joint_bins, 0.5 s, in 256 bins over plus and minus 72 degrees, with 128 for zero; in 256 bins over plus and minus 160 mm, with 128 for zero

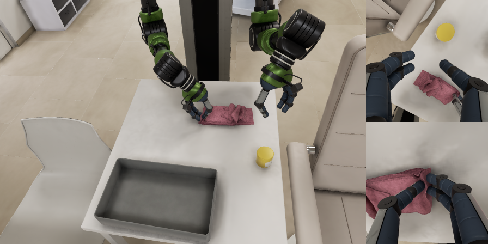R joints -22 5 101 40 -79 123, 480 32 23, 3 14 -99, -17 -98 -14, 1, tips 0 -12 146, 12 7 148, -12 5 148. L joints 12 17 113 35 -104 123, 575 270 171, 14 9 -99, 53 -85 -1, 40, tips 0 29 146, 12 -28 147, -12 -28 147. Torso joints 603. Base. Camera 1142 146 765, -63 -18 -75, -15 98 -11

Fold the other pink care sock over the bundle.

122 133 134 126 120 135 0 128 150 116 128 114 119 128 115 119 128 128 128 128 128 128 81 128 128 128 128 128 128 128 128 128 128 128 128 128
